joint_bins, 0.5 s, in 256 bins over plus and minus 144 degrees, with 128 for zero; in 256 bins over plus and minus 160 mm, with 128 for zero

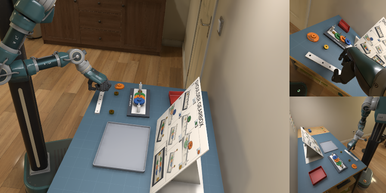R joints -41 12 -9 134 -20 -63 39, 271 -176 60, 0 0 -100, 94 -34 0, 20, tips 17 23 106, 17 71 107, 7 44 74, -10 41 66, -21 39 60. Torso joints 826. Base. Camera 85 -1275 801, 30 77 -57, 94 -32 7

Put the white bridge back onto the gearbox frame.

129 129 127 122 126 133 132 53 128 128 128 128 128 128 128 128 128 128 128 128 128 128 128 128 128 128 128
